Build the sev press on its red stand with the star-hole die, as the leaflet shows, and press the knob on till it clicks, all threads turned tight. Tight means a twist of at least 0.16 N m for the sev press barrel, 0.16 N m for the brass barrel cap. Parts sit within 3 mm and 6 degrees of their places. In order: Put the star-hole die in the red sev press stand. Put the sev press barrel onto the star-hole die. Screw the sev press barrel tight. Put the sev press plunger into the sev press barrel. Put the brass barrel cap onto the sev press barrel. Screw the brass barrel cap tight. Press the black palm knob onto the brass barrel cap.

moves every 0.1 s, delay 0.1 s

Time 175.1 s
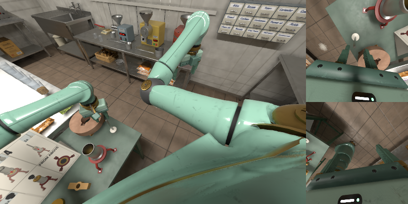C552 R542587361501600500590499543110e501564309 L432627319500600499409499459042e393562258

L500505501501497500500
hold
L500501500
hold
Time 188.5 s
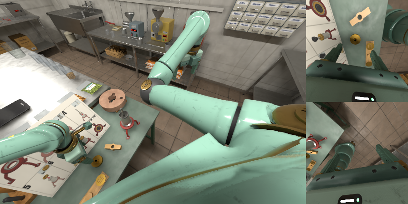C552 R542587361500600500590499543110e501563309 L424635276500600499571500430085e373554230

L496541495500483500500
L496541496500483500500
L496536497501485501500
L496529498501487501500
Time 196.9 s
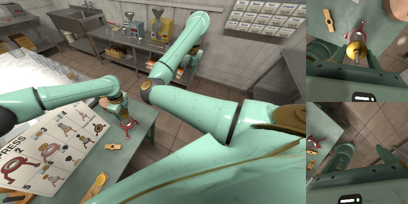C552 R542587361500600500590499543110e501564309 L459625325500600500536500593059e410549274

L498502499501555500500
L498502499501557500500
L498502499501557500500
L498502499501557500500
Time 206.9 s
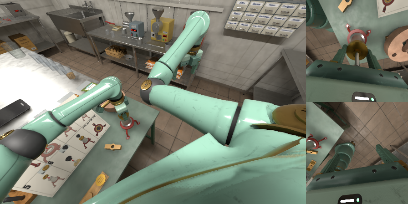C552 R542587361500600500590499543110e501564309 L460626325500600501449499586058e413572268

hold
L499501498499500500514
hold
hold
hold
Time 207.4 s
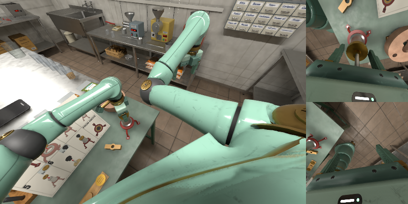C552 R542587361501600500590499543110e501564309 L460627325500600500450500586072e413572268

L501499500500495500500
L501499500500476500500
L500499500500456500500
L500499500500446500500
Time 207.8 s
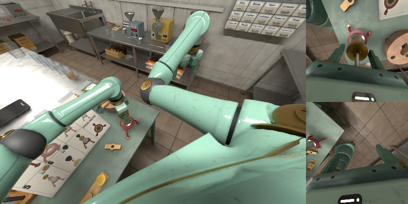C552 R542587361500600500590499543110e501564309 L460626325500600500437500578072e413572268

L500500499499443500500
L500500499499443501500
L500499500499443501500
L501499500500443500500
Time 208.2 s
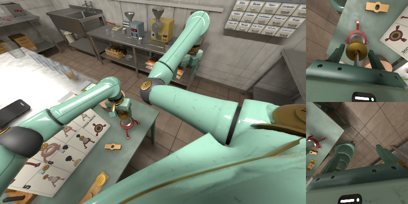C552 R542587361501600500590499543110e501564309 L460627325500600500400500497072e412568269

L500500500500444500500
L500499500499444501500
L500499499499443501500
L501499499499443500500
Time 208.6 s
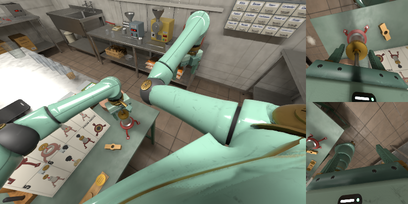C552 R542587361501600500590499543110e501564309 L460626325500600500427500431072e412566270

L500500499500443500500
L500500500499444501500
L500499500499444501500
L501499500499443500500
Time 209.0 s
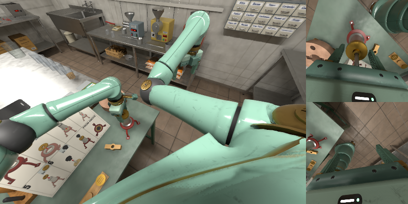C552 R542587361501600500590499543110e501564309 L460627325500600500502500400072e411563271

L500499499500443500500
L500499500500443500500
L500500499499444500500
L500499500499444500500
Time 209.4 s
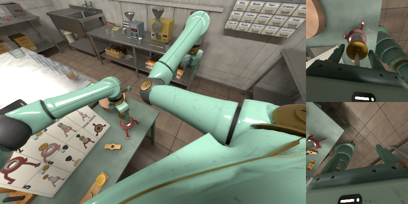C552 R542587361501600500590499543110e501564309 L460626325500600501576500435072e410560271

L501499500499443500500
L501499499499443500500
L500499499499444501500
L500500499499444500500
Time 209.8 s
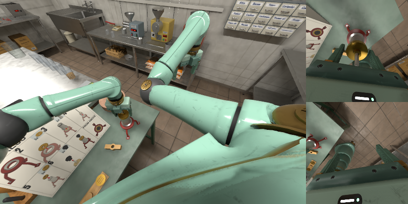C552 R542587361501600500590499543110e501564309 L460626325500600500597500523072e411555273

L500499500500443500500
L500499500500443500500
L500499500499447500500
L500500499499467500500
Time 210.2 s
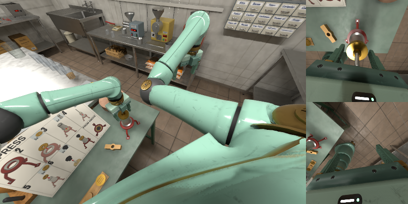C552 R542587361501600500590499543110e501564309 L460626325500600500549500587072e411552274

L500499500500488500500
hold
L501500499500500500494
L501500499
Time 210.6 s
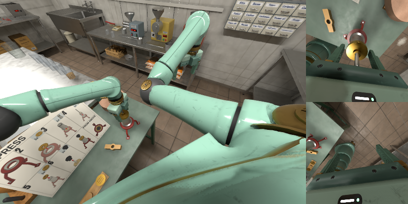C552 R542587361501600500590499543110e501564309 L459626325500600500530500595072e411551274

L500500499500500500494
L500499500
L500499500500500500494
hold
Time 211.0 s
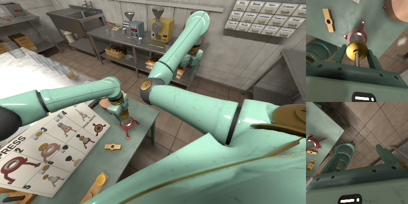C552 R542587361500600500590499543110e501564309 L460626325500600500530500595062e411551274

L500500499500501500494
hold
L500500499500504500500
L500500499500523500500
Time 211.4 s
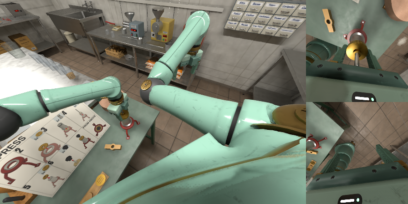C552 R542587361500600500590499543110e501564309 L460626325500600500531500595058e411551274

L500500499501544500500
L500500499501555500500
L500500499501556499500
L500500499501556499500
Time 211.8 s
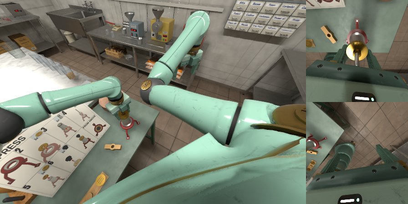C552 R542587361500600500590499543110e501564309 L460626325500600500575500566058e411554273

L500500499501557499500
L500500499501557499500
L500500499500556499500
L500500499500556499500
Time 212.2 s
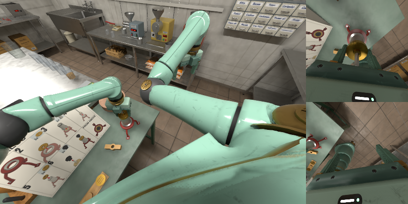C552 R542587361500600500590499543110e501563309 L460627325499600500599501488058e411558272

L500500499500557499500
L500500499500557499500
L500500499500557499500
L500500499500556499500
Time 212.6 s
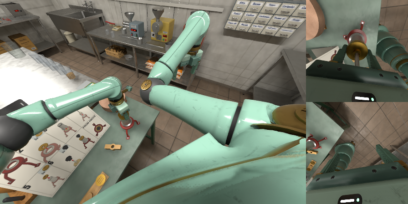C552 R542587361500600500590499543110e501563309 L460627325500600500558501419058e411561271

L500500499500556499500
L500500499500557499500
L500500499500557500500
L500500499501557500500
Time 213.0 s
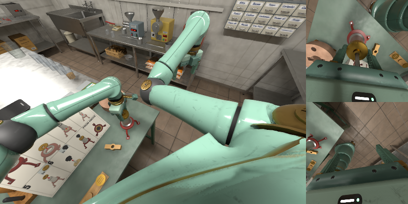C552 R542587361500600500590499543110e501564309 L460627325500600500479500402058e411565270

L500500499501557499500
L500500499501557499500
L500500499501556499500
L500501499501557499500
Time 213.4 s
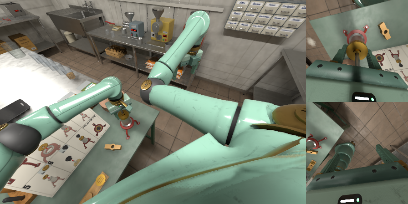C552 R542587361500600500590499543110e501564309 L460627325499600499408499460058e413568269

L500501499501557498500
L500501499501557498500
L500500499500555498500
L499500498500549499500
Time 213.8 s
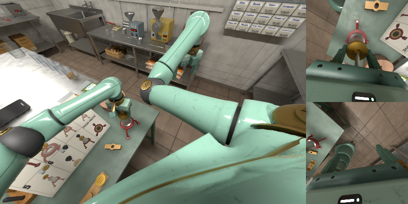C552 R542587361500600500590499543110e501564309 L460627325499600500405499531058e413570269

L499500499500540499500
L500500500500525499504
L500500499500509500504
L500500499500503500500
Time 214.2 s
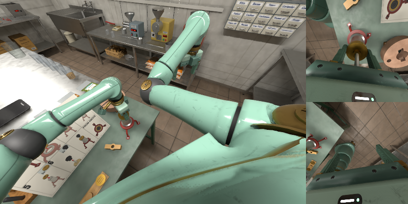C552 R542587361500600500590499543110e501564309 L460627325500600500435500576058e413572268

hold
hold
hold
L500500499500501499514
hold
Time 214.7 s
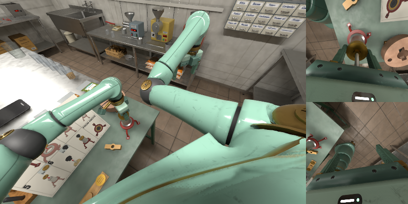C552 R542587361500600500590499543110e501564309 L460627325500600500436500577060e413572268

hold
L500499500500501500500
L500496500500500500500
L501490500500497500500
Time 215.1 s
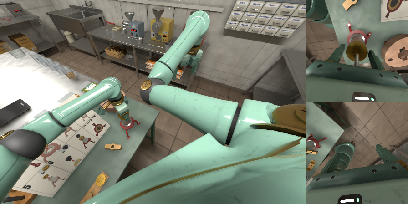C552 R542587361501600500590499543110e501564309 L460627325500600500437500577072e413572268

L500480500500494500500
L500470500500491500500
L500465500500488500500
L500464499499487500500
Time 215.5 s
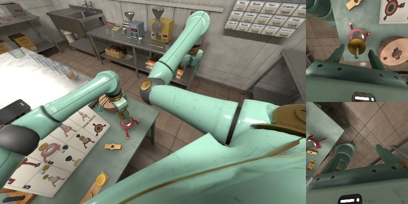C552 R542587361500600500590499543110e501564309 L459617325500600501429500570072e411567269

L491469494499487500500
L478479485499487500500
L466489474499485500497
L461495466499483500500
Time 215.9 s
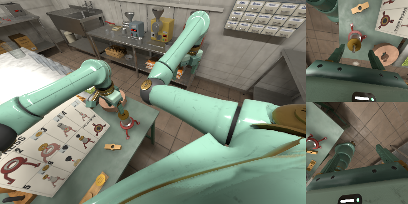C552 R542587361500600500590499543110e501564309 L453606321500600500416500555070e405558268

L460498461499482500500
L461500459499481501500
L461502458499481501500
L461504458499481500500
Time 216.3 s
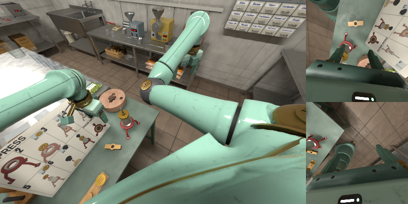C552 R542587361500600500590499543110e501563309 L437606305500600501405500530069e387556254

L461505457499481500497
L462505457499482500500
L462506458499482500500
L462507458499481500500
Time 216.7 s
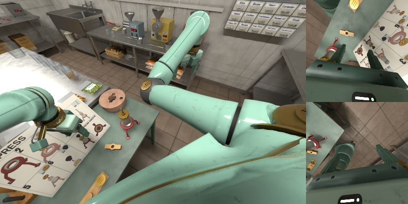C552 R542587361500600500590499543110e501563309 L418608286500600501400500500066e372554228

L462508458499481501500
L463508458499482501500
L463509459499482500500
L462509459499481500500
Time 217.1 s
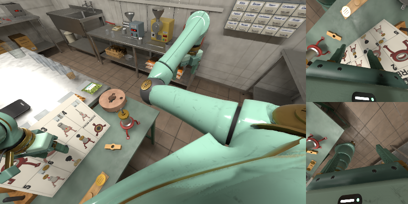C552 R542587361500600500590499543110e501563309 L404611270500600501403500476066e368551209

L462510459500481500500
L462510460500482501500
L462511461499482501500
L462512461499481501500
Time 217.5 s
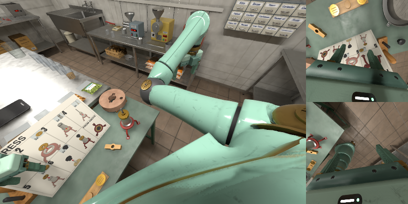C552 R542587361500600500590499543110e501563309 L388616254500600500413500450066e370545186

L462514462500481500500
L461515462500482500500
L461516463500482501500
L461517464500481501500
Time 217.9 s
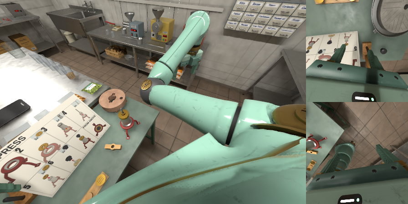C552 R542587361500600500590499543110e501564309 L369623236501600500432500426066e376536170

L460518466500481501500
L460520467500482501500
L460523469500482501500
L460526472500481501500
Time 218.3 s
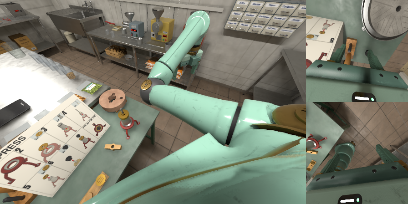C552 R542587361500600500590499543110e501564309 L352633222500600500455500411066e377535167

L460530476500481501500
L460533481500482501500
L465534489500483501500
L472533497500485501500
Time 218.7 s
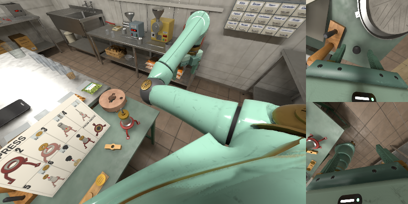C552 R542587361500600500590499543110e501564309 L335646214501600500481500402066e374542174

L481527502500489501500
L488518504500493501500
L494511504500496500500
L498506504500497500500
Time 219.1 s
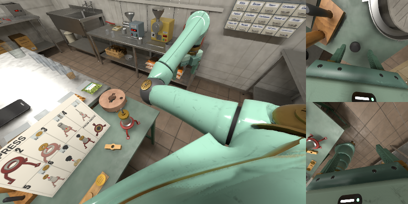C552 R542587361501600500590499543110e501563309 L330655214500600500493500400066e372549181

L499503503
hold
L500500500
hold
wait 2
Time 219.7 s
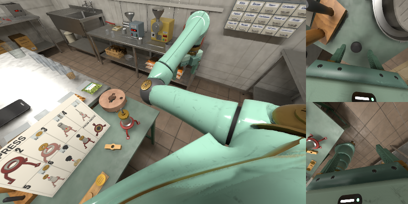C552 R542587361501600500590499543110e501564309 L329656215500600500495500400066e371551183

L495510500500500500491
L490520501500500500490
L492525501
L496523500e501518517
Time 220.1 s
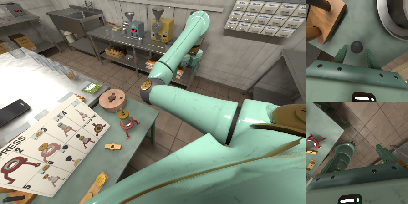C552 R542587361501600500590499543110e501564309 L326663216501600500495500400056e372558188

L500518499
L500512500500500501500
L500507499
hold
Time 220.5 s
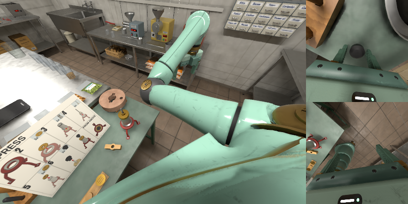C552 R542587361500600500590499543110e501563309 L326669216501600500495500400056e372562192

L500500500
L500499500500500500474
hold
hold
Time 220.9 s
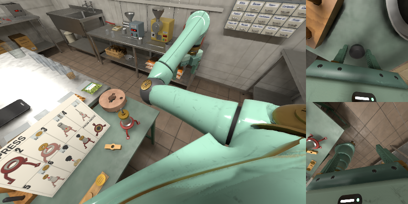C552 R542587361501600500590499543110e501563309 L326669216500600500495500400042e372562192

hold
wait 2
L500493500500502500500
L498484503500504500500
L491471511500508500500
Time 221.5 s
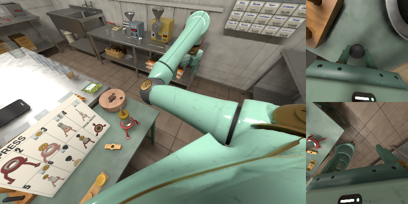C552 R542587361501600500590499543110e501563309 L326668216500600500494500400040e372561192

L484460520500512500500
L482454526500514500500
L484454528500514500500
L488455529500515499500
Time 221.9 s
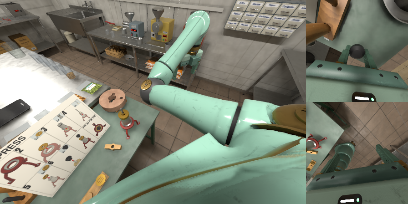C552 R542587361501600500590499543110e501563309 L319650224500600500475500403040e370554191

L491454531500515499500
L495455533500514500500
L499456535500514500500e497488511
L505458536500514499500e497486513
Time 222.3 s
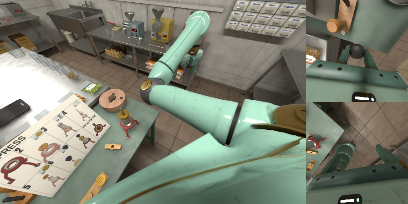C552 R542587361501600500590499543110e501563309 L316633236500600500458500409040e369550193

L511459538500514499500e497488513
L517462538500514500500
L523464538500515500500
L528468537500515499500
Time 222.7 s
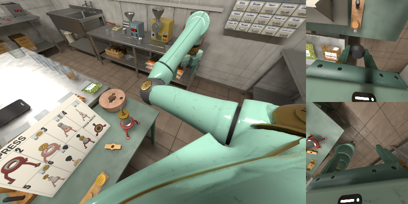C552 R542587361501600500590499543110e501564309 L320615251500600500440500420040e368545198

L532472537500514499500
L536476536500514499500
L540478535500514499500
L543481534500514499500
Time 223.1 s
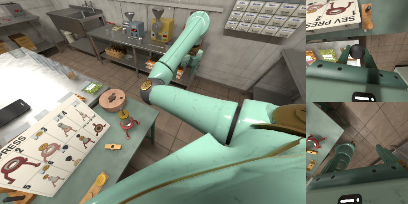C552 R542587361501600500590499543110e501564309 L333603267499600500424500435040e367543202

L545484533500514499500
L546488531500514499500e500493519
L548490530500514499500e501494520
L549491528500515499500
